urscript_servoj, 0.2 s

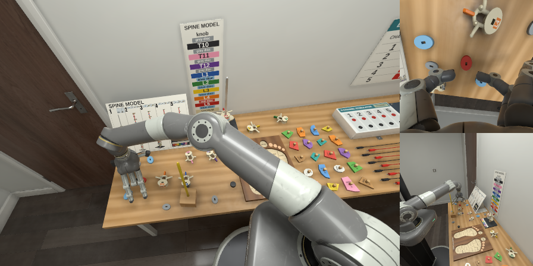R joints -57 78 50 52 -75 82 -138, 219 710 69, -2 -2 -100, -85 -52 3, 42, tips 0 -35 158, 30 122 159, 0 31 159, -30 122 159. Torso joints 789. Base. Camera -63 246 858, 59 24 -77, 28 -96 -8
servoj([-0.9971, 1.3638, 0.8697, 0.9064, -1.3149, 1.4249, -2.4058])
rq_move(184)
set_thumb([0.000, -0.035, 0.158])
set_index([0.030, 0.122, 0.159])
set_middle([0.000, 0.031, 0.159])
set_ring([-0.030, 0.122, 0.159])
set_torso([0.789])
set_base([0.000, 0.000, 0.0000])

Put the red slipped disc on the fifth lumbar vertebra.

servoj([-0.9894, 1.3794, 0.8620, 0.9233, -1.3211, 1.3867, -2.4230])
rq_move(178)
set_thumb([0.000, -0.036, 0.158])
set_index([0.030, 0.126, 0.156])
set_middle([0.000, 0.034, 0.160])
set_ring([-0.030, 0.124, 0.157])
set_base([0.000, 0.000, 0.0001])
